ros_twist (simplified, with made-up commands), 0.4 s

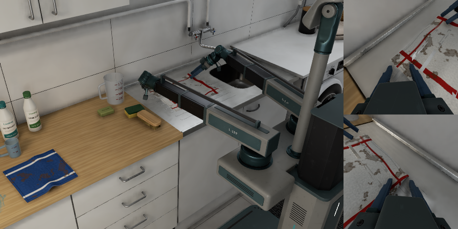R 867 -209 25, 52 49 -70, 68 -73 0, 48. L 868 109 25, 50 -51 -70, -71 -70 0, 48. Camera -625 1175 1073, 65 -53 -55, -63 -78 0

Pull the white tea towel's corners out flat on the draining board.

right_twist: {linear: {x: 0.004, y: -0.009, z: 0.046}, angular: {x: 0.17, y: -0.20, z: 0.00}}
right_gripper: {position: 0.048}
left_twist: {linear: {x: 0.005, y: 0.010, z: 0.046}, angular: {x: -0.17, y: -0.17, z: 0.00}}
left_gripper: {position: 0.048}
